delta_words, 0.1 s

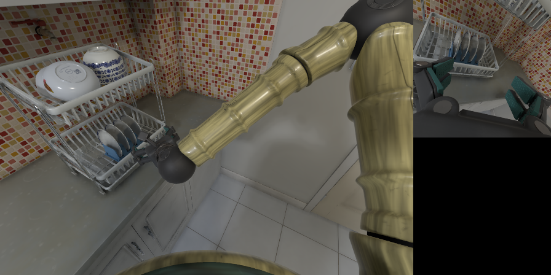R -184 402 425, -50 41 76, 76 -20 61, 110. Base. Camera 1494, 0 67 74, 100 0 0

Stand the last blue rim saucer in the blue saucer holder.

done
